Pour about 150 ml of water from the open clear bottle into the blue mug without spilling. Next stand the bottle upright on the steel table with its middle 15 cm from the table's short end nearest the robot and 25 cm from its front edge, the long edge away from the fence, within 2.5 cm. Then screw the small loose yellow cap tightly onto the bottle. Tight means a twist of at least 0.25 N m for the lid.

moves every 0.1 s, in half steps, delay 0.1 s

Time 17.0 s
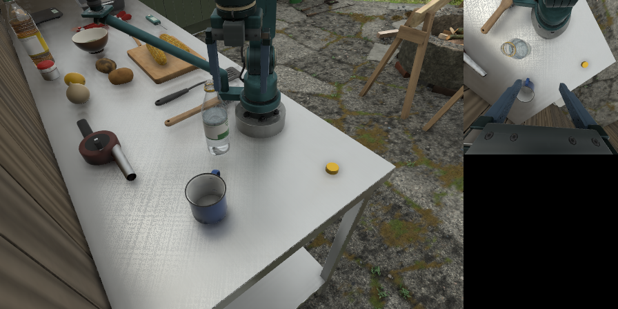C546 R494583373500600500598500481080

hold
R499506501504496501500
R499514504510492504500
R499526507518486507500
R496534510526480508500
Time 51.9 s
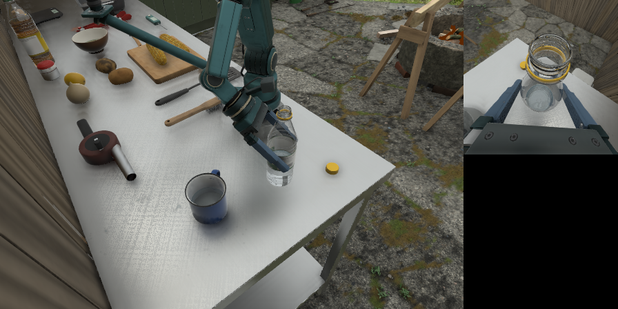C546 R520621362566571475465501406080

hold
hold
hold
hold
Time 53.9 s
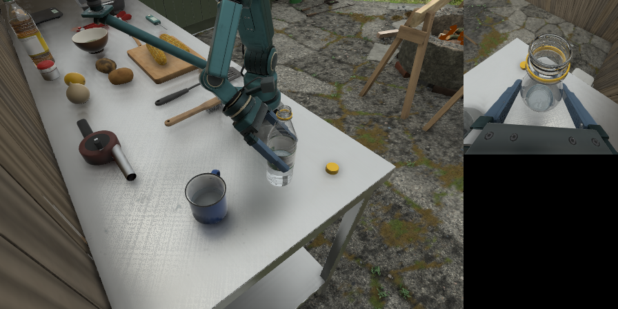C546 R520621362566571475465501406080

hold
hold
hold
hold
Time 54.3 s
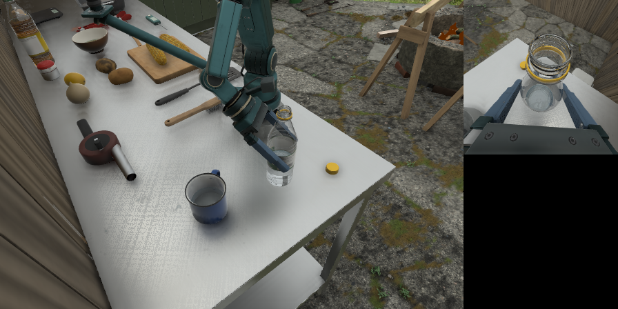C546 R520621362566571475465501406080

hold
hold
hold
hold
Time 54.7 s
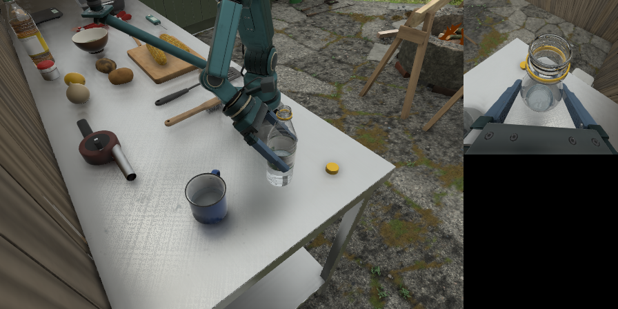C546 R520621362566571475465501406080

R486484503
R468464508499500499500
R445442516
R432430524499496501500
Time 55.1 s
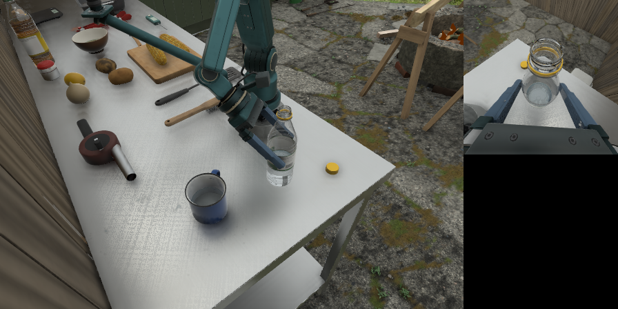C546 R517617363566570475464500407080

R438442521493480513500
R454462513488462524500
R473488499482446533500
R489504489478438537500
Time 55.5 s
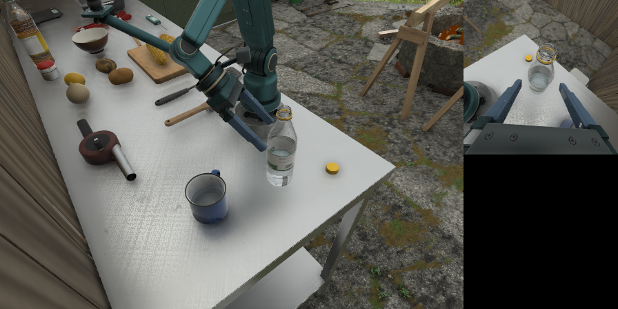C546 R507608366563575481479493403080

R497512480477434539500
R500514475475434537500
R500516472475434534500
R500516472474434533500
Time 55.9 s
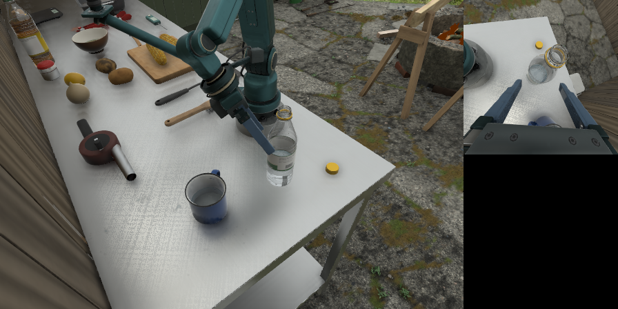C546 R506610362549587492522479405080

R501514473475434532500
R502512472475432529500
R509508470474432527500
R518504470475430526500
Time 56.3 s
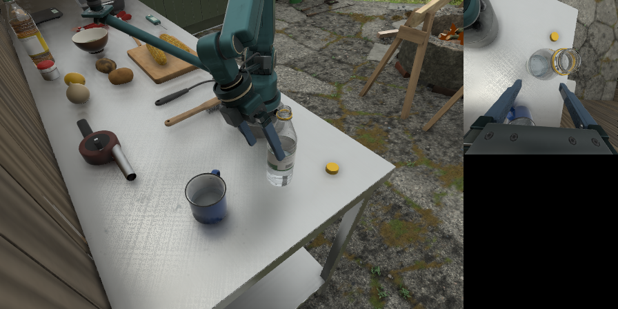C546 R506612357534594496563474427080

R529498470474430524500
R538494470473430522500
R552492472475428517500
R563494478476428516500
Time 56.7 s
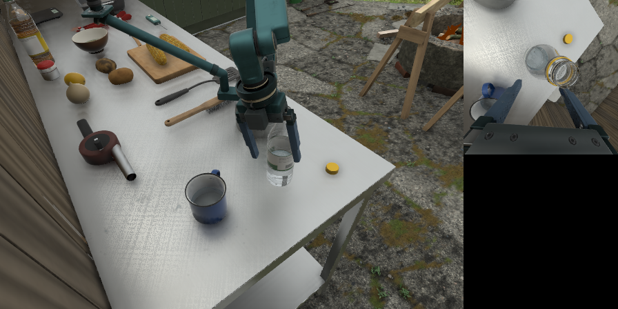C546 R511612352521597493591477465080

R573500487479426513500
R582510499485426513491
R587522514489424514500
R588532527493424516489
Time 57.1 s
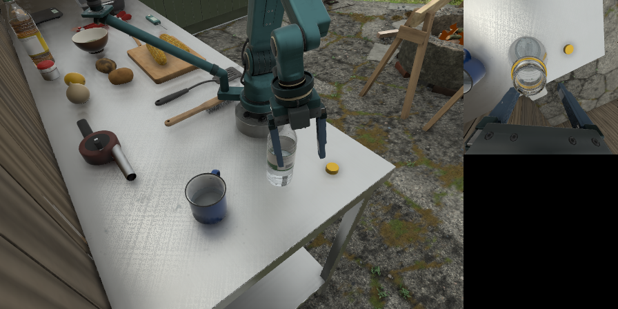C546 R525612350516598490598485512071

R584542540497424514500
R581552551502424516491
R570558560505428518500
R559558566506432520500
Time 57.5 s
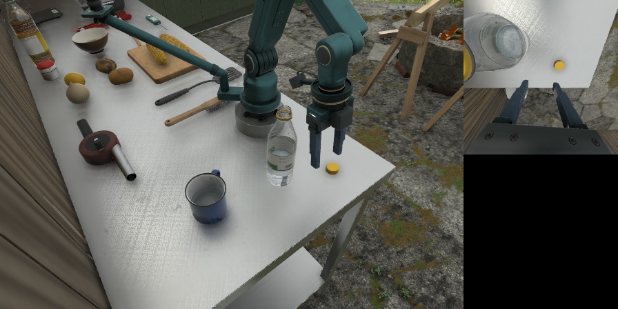C546 R540620357509599495583495556052

R542550557506444517500
R528538546506458511500
R515522528503476506500
hold
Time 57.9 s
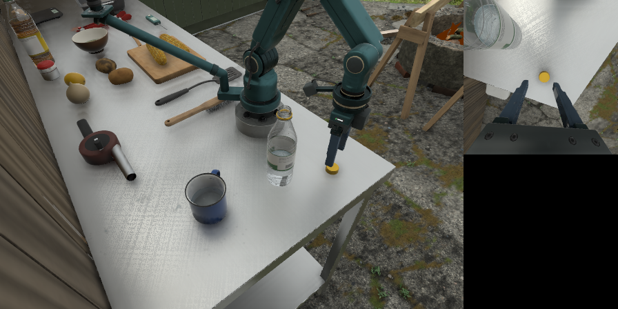C546 R548629366500600499560501580052

hold
hold
hold
hold
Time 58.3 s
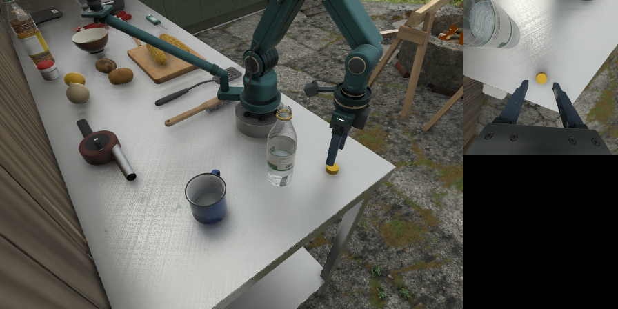C546 R548629367500600500558501581052

hold
hold
hold
hold
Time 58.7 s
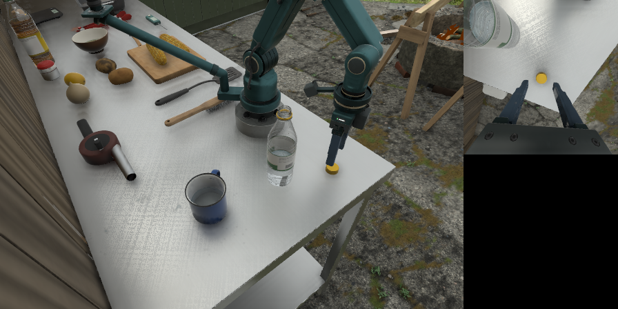C546 R548629367500600500558500581052

hold
hold
hold
hold
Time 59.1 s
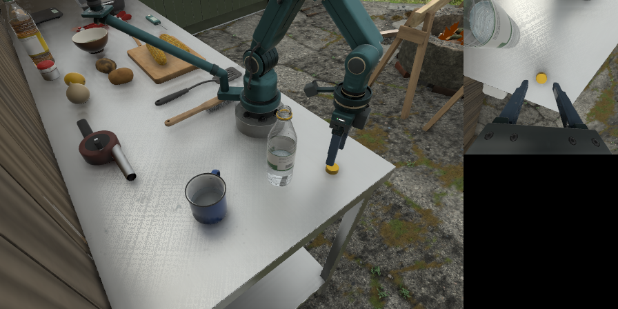C546 R548629367500600500558500581052

hold
hold
hold
hold
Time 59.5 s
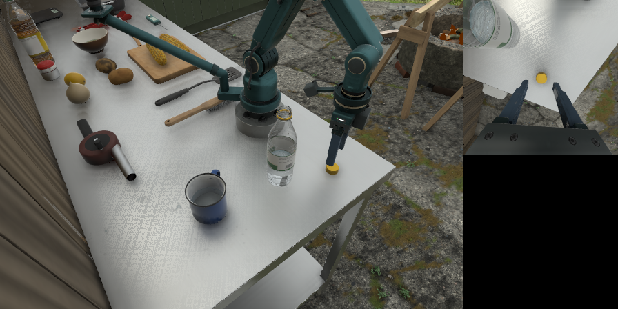C546 R548629367500600500558500581052

hold
hold
hold
hold
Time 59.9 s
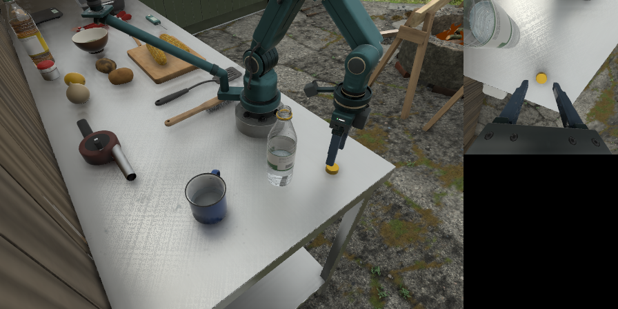C546 R548629367500600500558500581052

hold
hold
hold
hold
